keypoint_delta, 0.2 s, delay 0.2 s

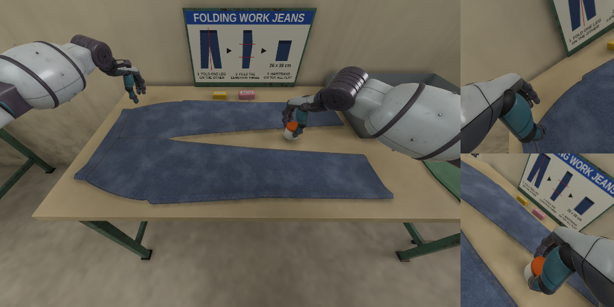R 241 448 529, -1 100 1, -25 -2 97, 45, tips 22 25 153, 30 89 154, 6 92 155. L -427 431 743, 0 100 1, 0 1 -100, 55, tips 21 -20 153, 30 -96 155, 6 -96 154. Base. Head 0 49. Camera 1311, 0 75 66, 100 0 0

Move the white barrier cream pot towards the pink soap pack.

R505467526495500513506500485t500515497i500494499m500492498 L500500500499500495499500504t500500500i500501500m500501500 B500500500
